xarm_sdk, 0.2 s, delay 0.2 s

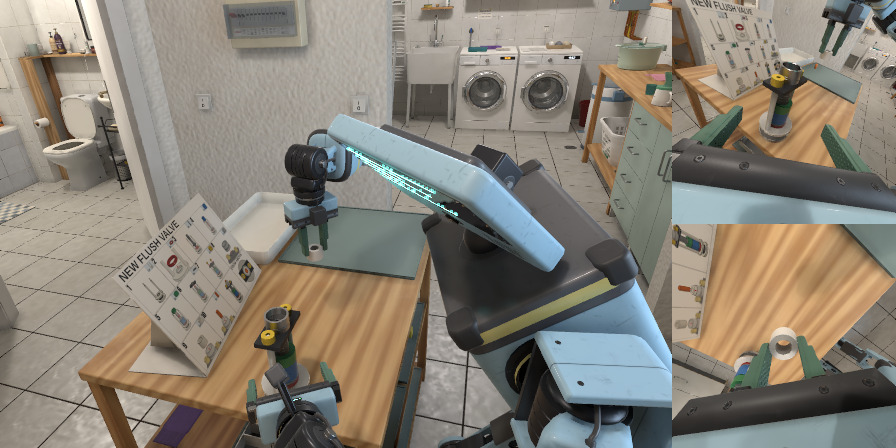R 452 -240 1029, 0 1 -100, -85 -53 0, 36. L 465 113 985, 29 -91 -30, -95 -30 2, 110. Base. Camera 327 641 1553, 7 -88 -47, -100 -5 -6
right.set_servo_cartesian([452.4, -239.9, 1028.6, -180.0, 0.4, -57.9])
right.set_gripper_position(279)
left.set_servo_cartesian([464.5, 113.0, 985.1, 176.9, -72.3, -69.3])
left.set_gripper_position(850)
base.move(0.0, 0.0, 0.0)

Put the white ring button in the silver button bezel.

right.set_servo_cartesian([476.0, -146.0, 1051.2, -179.7, 0.8, -61.7])
right.set_gripper_position(199)
left.set_servo_cartesian([464.6, 113.2, 985.2, 177.0, -72.4, -69.4])
base.move(0.0, 0.1, 0.0)
